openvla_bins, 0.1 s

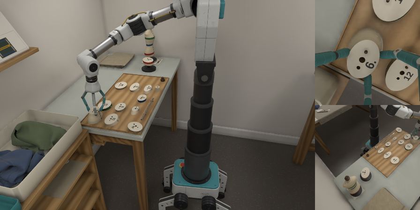R -356 37 1406, -4 83 56, 95 20 -23, 54, tips 0 -42 199, 27 15 198, -24 15 198. Base. Camera 1652, -3 -84 -55

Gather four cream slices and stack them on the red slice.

129 119 124 128 128 128 57 128 127 128 129 129 128 127 129 128 128 128 128
